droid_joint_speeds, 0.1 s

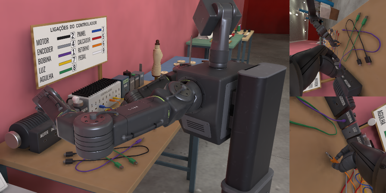R joints 80 14 -102 96 36 -69 62, 532 44 24, 15 -22 -96, 86 50 2, 2, tips 13 27 104, 14 48 105, 6 37 54, -8 34 49, -18 34 44. L joints 122 95 -121 109 126 -57 -104, 452 369 171, 57 -6 -82, 9 100 0, 18, tips 13 -18 105, 13 -60 105, 5 -37 62, -8 -34 55, -18 -32 50. Torso joints 710. Base. Camera -461 937 652, 64 -70 -33, -73 -68 2

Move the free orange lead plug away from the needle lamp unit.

[-0.07, 0.01, -0.02, 0.01, -0.08, 0.01, 0.03, 1.00, -0.008, -0.059, 0.030, -0.009, 0.049, 0.030, 0.000, 0.000, 0.000, 0.000, 0.000, 0.000, 0.000, 0.000, 0.000, 0.00, 0.00, 0.00, 0.00, 0.00, 0.00, 0.00, 0.78, 0.000, 0.000, 0.000, 0.000, 0.000, 0.000, 0.000, 0.000, 0.000, 0.000, 0.000, 0.000, 0.000, 0.000, 0.000, 0.000, 0.000, 0.000, 0.00]
